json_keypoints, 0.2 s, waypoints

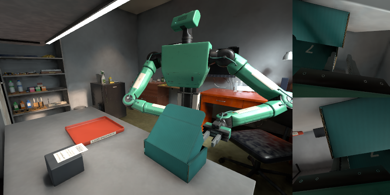R 503 -4 102, 96 -28 -7, 29 96 1, 2. L 526 229 110, 96 -26 -12, 26 97 -1, 32. Base. Camera 1099 256 429, -84 -48 -23, -49 87 -2
{"right": {"points": [388.4, 30.5, 110.6, 499.9, -14.4, 102.1, 506.3, 7.0, 102.2]}, "left": {"points": [410.9, 259.8, 124.0, 532.6, 253.5, 109.3, 519.1, 203.5, 109.8]}, "base": [0.0, 0.0, 0.000]}

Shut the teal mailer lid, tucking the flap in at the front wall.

{"right": {"points": [390.4, 29.7, 110.6, 502.2, -14.0, 101.3, 507.9, 5.2, 101.5]}, "left": {"points": [429.6, 283.9, 164.0, 547.3, 280.5, 125.7, 529.9, 222.2, 125.8]}, "base": [0.0, 0.0, -0.001]}
